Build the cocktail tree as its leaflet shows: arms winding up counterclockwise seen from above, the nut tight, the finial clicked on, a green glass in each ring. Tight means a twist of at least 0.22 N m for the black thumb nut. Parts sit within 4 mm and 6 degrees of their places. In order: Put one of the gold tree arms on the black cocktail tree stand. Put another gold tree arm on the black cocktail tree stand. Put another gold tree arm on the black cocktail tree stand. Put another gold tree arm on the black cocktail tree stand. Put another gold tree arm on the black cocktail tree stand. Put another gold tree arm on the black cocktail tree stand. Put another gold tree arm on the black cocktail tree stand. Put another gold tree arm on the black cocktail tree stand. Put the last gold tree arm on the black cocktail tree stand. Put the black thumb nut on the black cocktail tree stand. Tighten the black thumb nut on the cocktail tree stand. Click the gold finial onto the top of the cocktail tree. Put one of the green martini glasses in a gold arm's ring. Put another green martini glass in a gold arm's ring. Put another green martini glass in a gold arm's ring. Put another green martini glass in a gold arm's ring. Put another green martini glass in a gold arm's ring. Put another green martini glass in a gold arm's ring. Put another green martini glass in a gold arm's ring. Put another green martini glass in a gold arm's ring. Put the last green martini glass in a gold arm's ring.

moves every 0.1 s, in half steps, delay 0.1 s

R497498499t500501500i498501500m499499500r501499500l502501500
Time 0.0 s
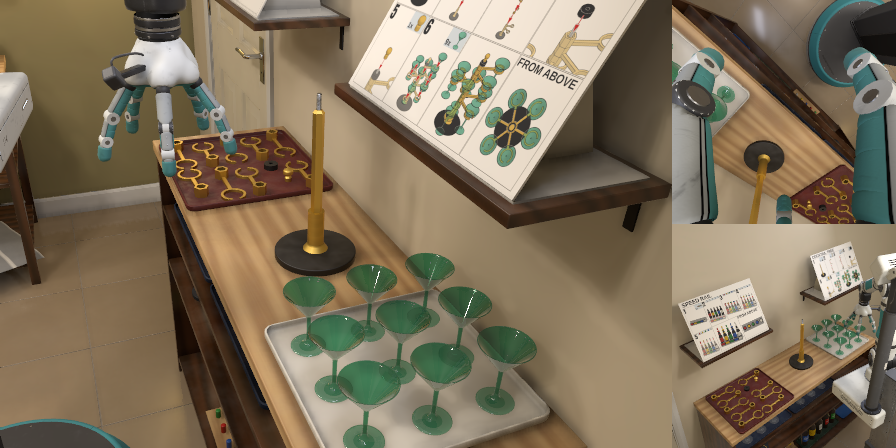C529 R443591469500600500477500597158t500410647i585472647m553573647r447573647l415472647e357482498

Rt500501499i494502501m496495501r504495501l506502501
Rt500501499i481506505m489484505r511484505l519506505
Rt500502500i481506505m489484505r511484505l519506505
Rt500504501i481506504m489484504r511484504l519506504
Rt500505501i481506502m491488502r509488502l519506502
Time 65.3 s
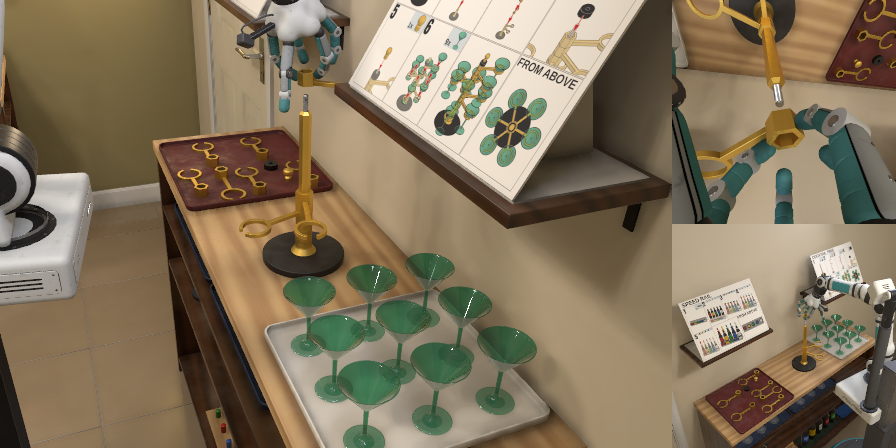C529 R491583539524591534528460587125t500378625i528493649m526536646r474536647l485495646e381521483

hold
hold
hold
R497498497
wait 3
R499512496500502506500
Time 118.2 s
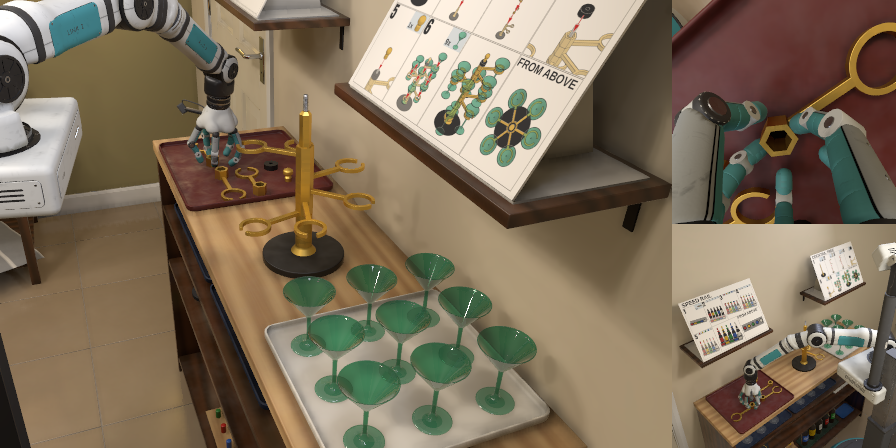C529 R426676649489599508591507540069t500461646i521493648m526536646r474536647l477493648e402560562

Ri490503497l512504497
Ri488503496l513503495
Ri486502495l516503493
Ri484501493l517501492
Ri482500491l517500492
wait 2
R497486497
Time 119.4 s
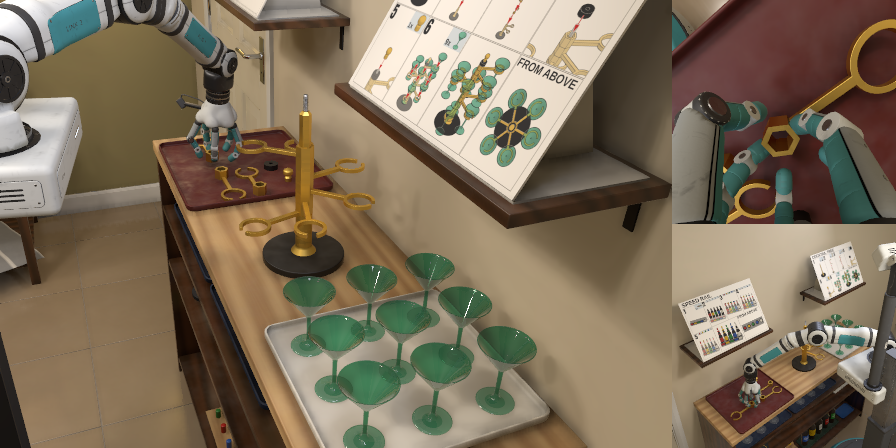C529 R425671649489599508591507540069t500461646i521494649m526536646r474536647l480494649e402557561

R499470498
R499482496
R499492496
hold
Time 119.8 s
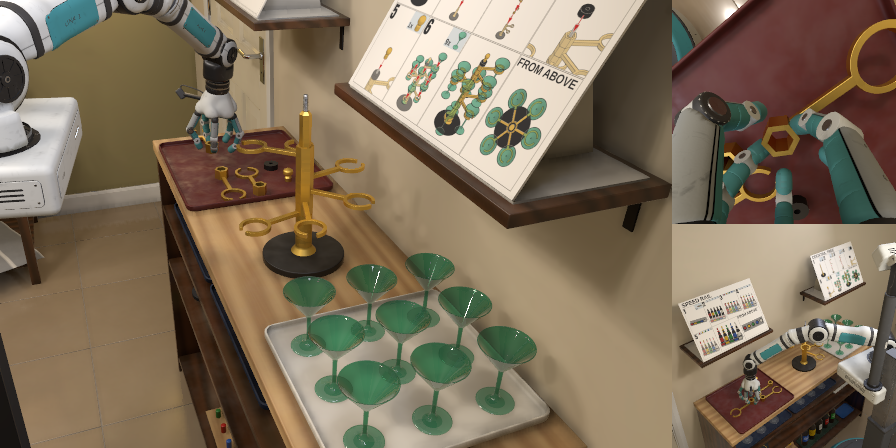C529 R425666649489599508591507540069t500461646i521494649m526536646r474536647l480494649e402552561

hold
R498488482502494499500
R499474462499486498500
R500458441499476498500
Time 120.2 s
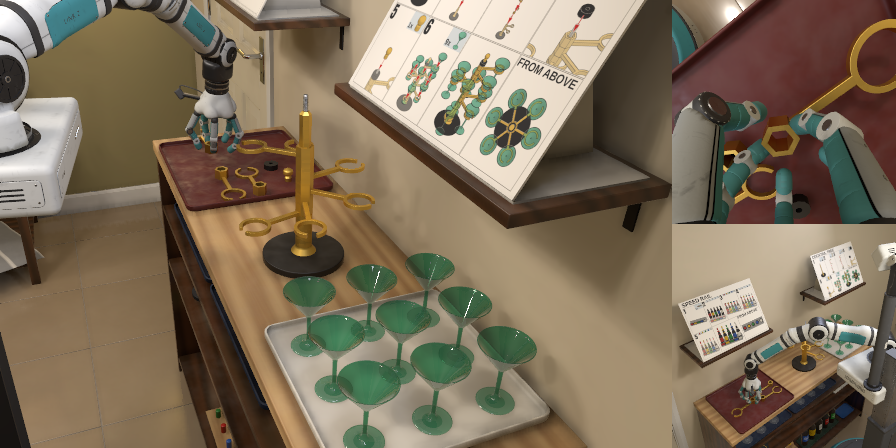C529 R425665647489599508590507543069t500461646i521494649m526536646r474536647l480494649e402550560

R500450423500468500500
R503444414498464501500
R506442411498464501500
R508442410498464501500
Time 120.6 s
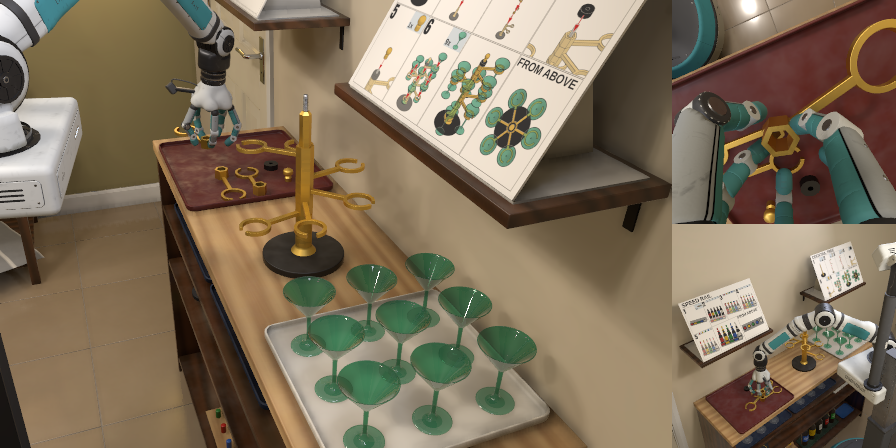C529 R426654630488599505577506563069t500461646i521494649m526536646r474536647l480494649e402532553

R510440409498462501500
R515438412498462501500
R520436414498464501500
R525436416497464499500
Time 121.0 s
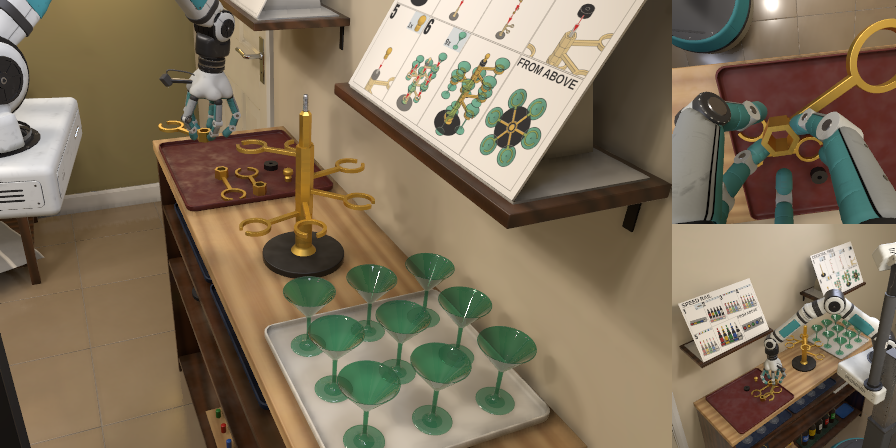C529 R429641611487599501556506582069t500461646i521494649m526536646r474536647l480494649e402515541

R530436419497464499500
R537434421498466501500
R542432423498466501500
R546432428498466501500
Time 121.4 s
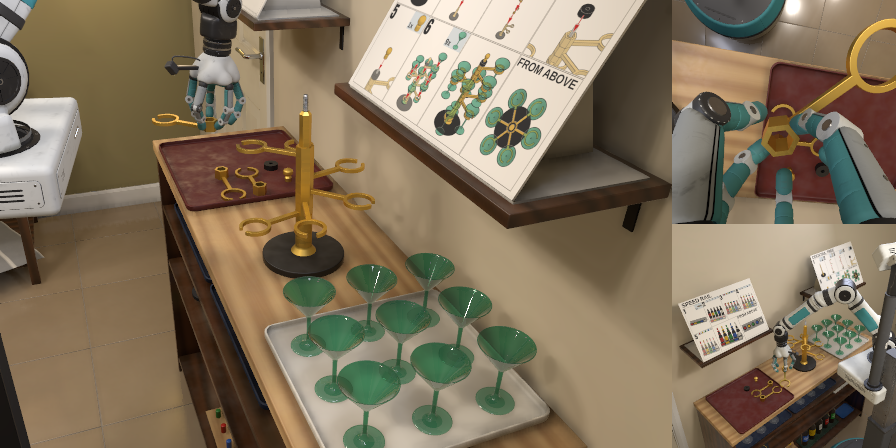C529 R436627593488599497533507594069t500461646i521494649m526536646r474536647l480494649e401504528

R549434431497464499500
R555434433497464499500
R557434435498464501500
R560434436498464501500
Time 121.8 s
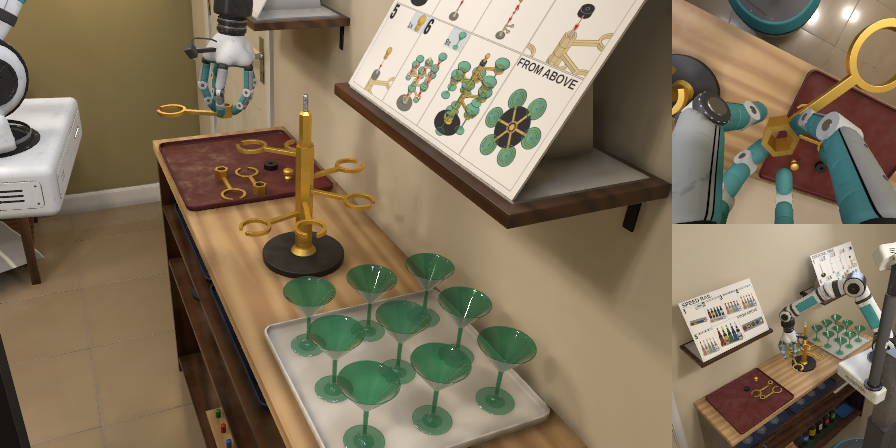C529 R447613578489599494506507600069t500461646i521494649m526536646r474536647l480494649e400496516

R562436437499464498500
R562440437499464498500
R564444436498464501500
R566446436498464501500
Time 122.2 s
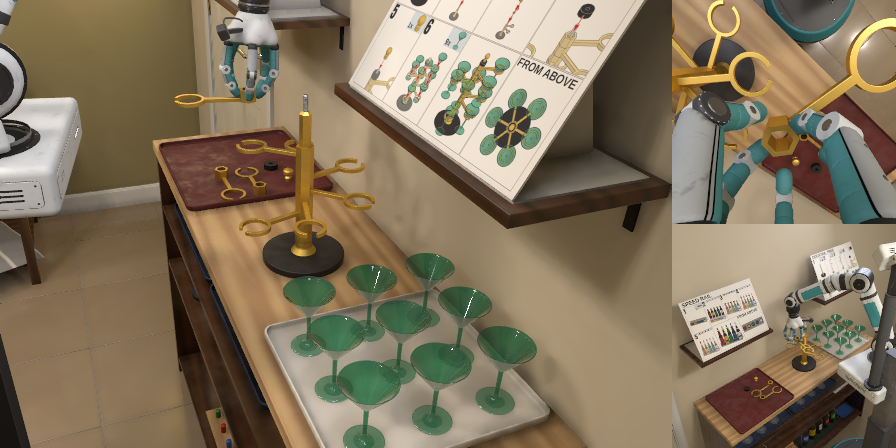C529 R461600565492599491479507597069t500461646i521494649m526536646r474536647l480494649e400493507

R568448435500464500500
R568452435500466500500
R566456436500468500500
R561462440500468500500
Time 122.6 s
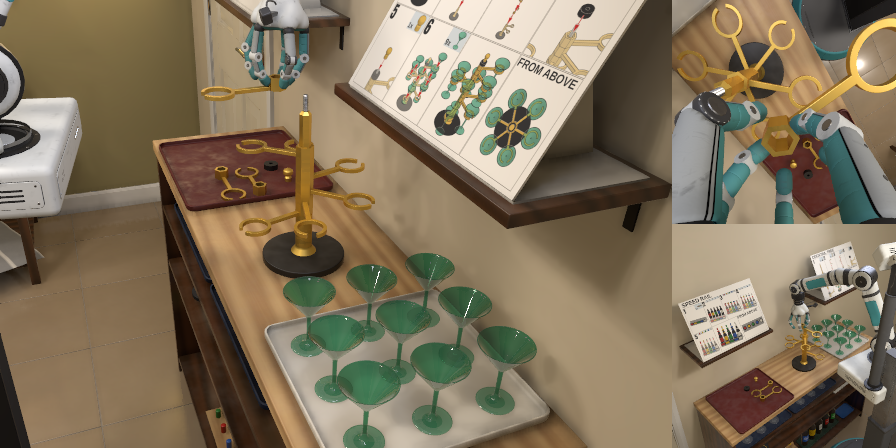C529 R476589551493599489454506588069t500461646i521494649m526536646r474536647l480494649e402492502

R555468446499472498500
R541484460497480499500
R525498474498488501500
R510500488500494500500
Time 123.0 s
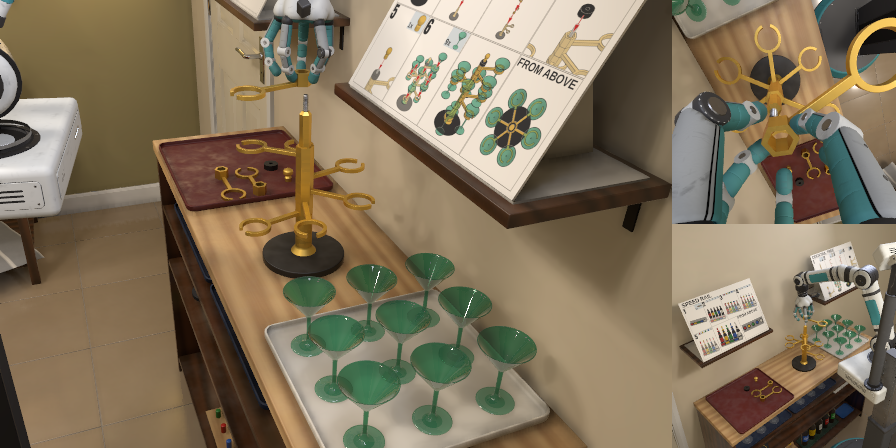C529 R487585541495599488438506578069t500461646i521494649m526536646r474536647l480494649e405492499

hold
R497498497499500498500
hold
R497500499
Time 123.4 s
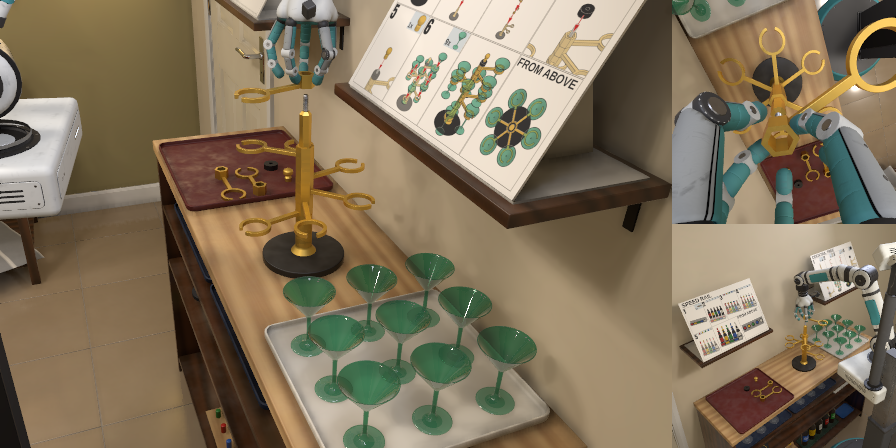C529 R488585540496599488437507577069t500461646i521494649m526536646r474536647l480494649e406492499

R499512498500504500500
R499526498499506498500
R499540498
R497548499500502500500
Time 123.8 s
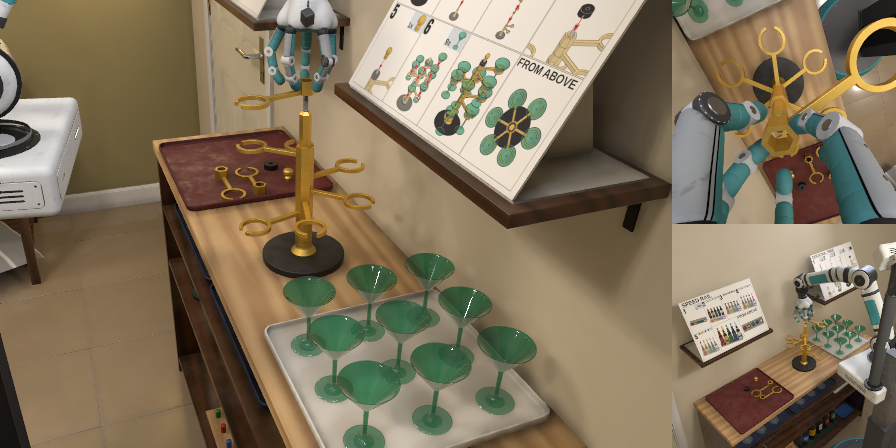C529 R489589540496599488439508579069t500461646i521494649m526536646r474536647l480494649e407493499

R497546497
R499536496
R499530496502500499500
R497528497
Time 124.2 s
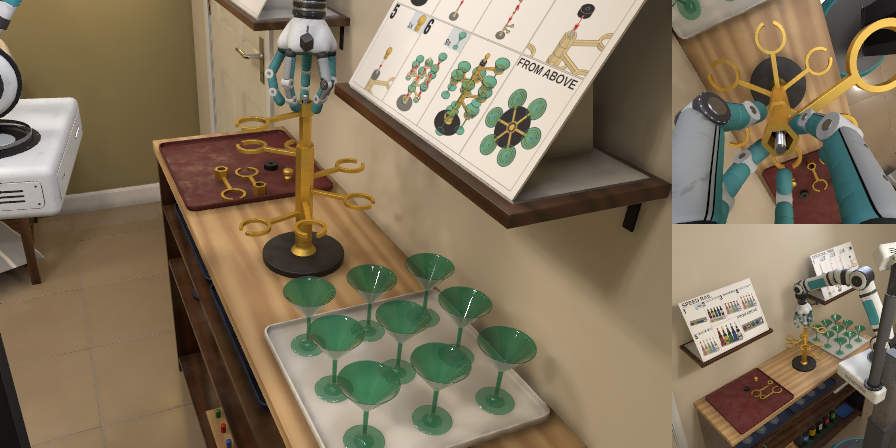C529 R489599540496599488440507579069t500461646i521494648m526536646r474536647l480494649e410495501

R497534497
R499542496
R499544496
R499540496
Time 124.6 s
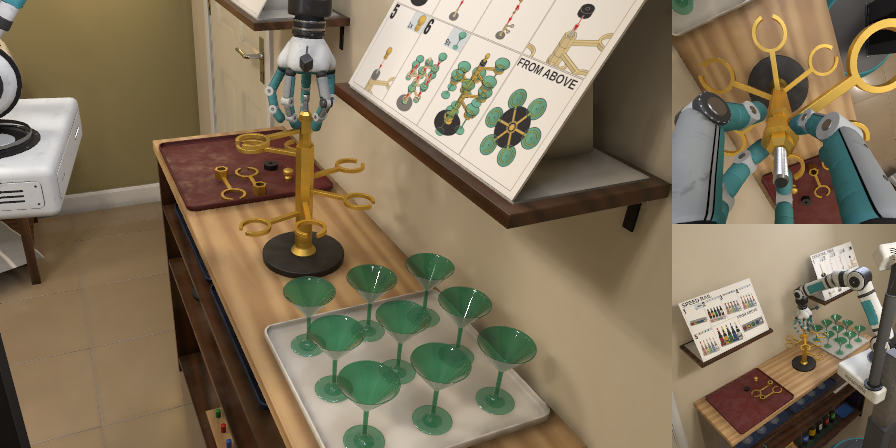C529 R488608540496599488439507579069t500461646i521494648m526536646r474536647l479494649e412497502

R497530497
R499520496
R499508496
hold
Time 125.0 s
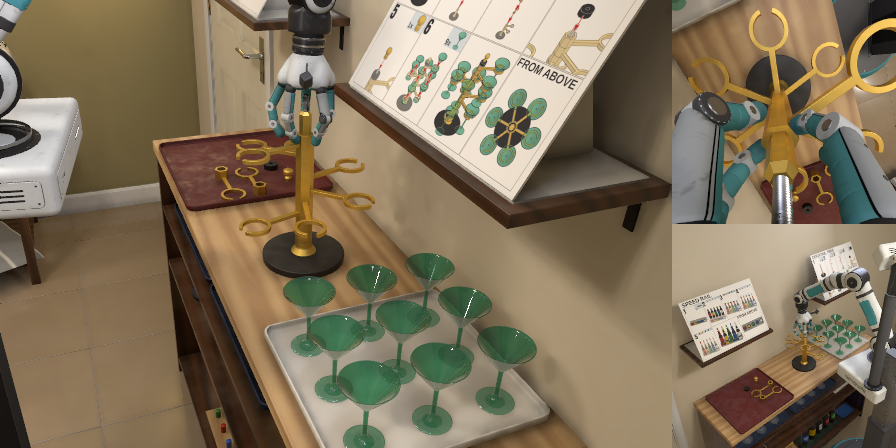C529 R488614540496599488439507579069t500461646i521494648m526536646r474536647l479494649e415498504

hold
Ri509497500l491497500
Ri508498499l492498499
Ri508498499l492498499
Ri506498500l493498500
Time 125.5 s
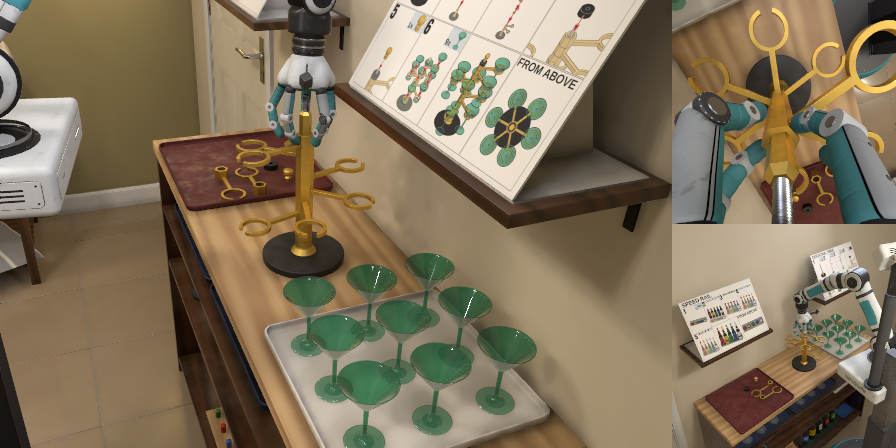C529 R488614540496599488440507579069t500461646i525492648m526536646r474536647l475493648e415499504

Ri502499500l498498500
hold
Rl501499499
hold
Ri500500499
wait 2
R497480497
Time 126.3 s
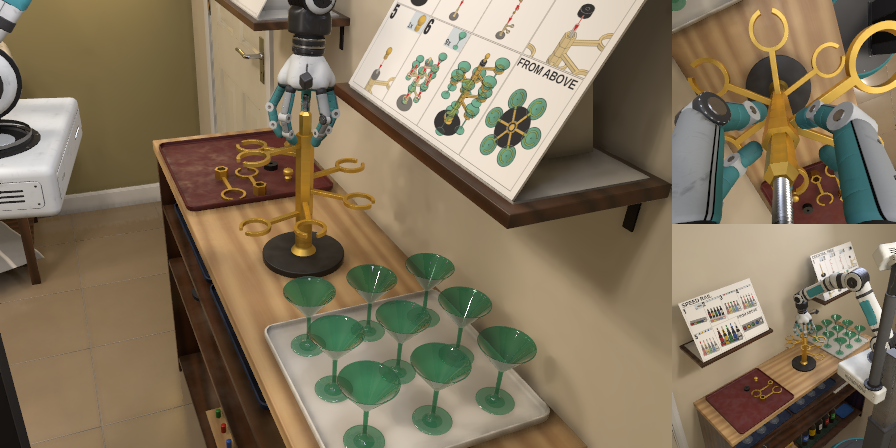C529 R488614540496599488440507579069t500461646i529491647m526536646r474536647l471491647e415499504

R497458497
R500438494
R505426490
R506420487
